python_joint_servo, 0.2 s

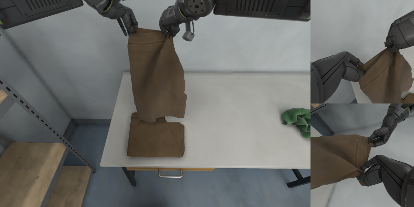R joints 125 26 -117 87 88 -39 -6, 649 -59 1288, 56 -26 -79, 45 89 3, 0, tips 14 37 103, 19 51 106, 0 48 106, -10 41 102, -23 42 92. L joints 117 30 -108 76 105 -49 41, 650 73 1287, 0 -35 -94, -98 19 -6, 0, tips 9 -44 100, 18 -50 106, 1 -51 106, -11 -43 102, -24 -44 92. Torso joints 837. Base. Head 0 49. Camera 133 1 1504, 66 0 -75, 0 -100 0
right.servo_j([2.187, 0.448, -2.037, 1.517, 1.533, -0.688, -0.109])
right.gripper.move(0.000)
right.move_thumb(0.014, 0.037, 0.103)
right.move_index(0.019, 0.051, 0.106)
right.move_middle(0.000, 0.048, 0.106)
right.move_ring(-0.010, 0.041, 0.102)
right.move_little(-0.023, 0.042, 0.092)
left.servo_j([2.050, 0.523, -1.881, 1.320, 1.835, -0.848, 0.714])
left.gripper.move(0.000)
left.move_thumb(0.009, -0.044, 0.100)
left.move_index(0.018, -0.050, 0.106)
left.move_middle(0.001, -0.051, 0.106)
left.move_ring(-0.011, -0.043, 0.102)
left.move_little(-0.024, -0.044, 0.092)
torso.move(0.837)
base.move(0.000, 0.000, 0.000)
head.move(0.000, 0.850)

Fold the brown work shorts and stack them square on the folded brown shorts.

right.servo_j([2.134, 0.449, -2.025, 1.368, 1.619, -0.675, -0.297])
right.move_thumb(0.019, 0.071, 0.079)
right.move_index(0.016, 0.025, 0.094)
right.move_middle(0.004, 0.034, 0.099)
right.move_ring(-0.011, 0.041, 0.102)
left.servo_j([2.026, 0.423, -1.906, 1.208, 1.774, -0.745, 0.757])
left.move_thumb(0.018, -0.070, 0.080)
left.move_index(0.016, -0.025, 0.093)
left.move_middle(0.004, -0.037, 0.099)
left.move_ring(-0.010, -0.042, 0.102)
left.move_little(-0.023, -0.044, 0.092)
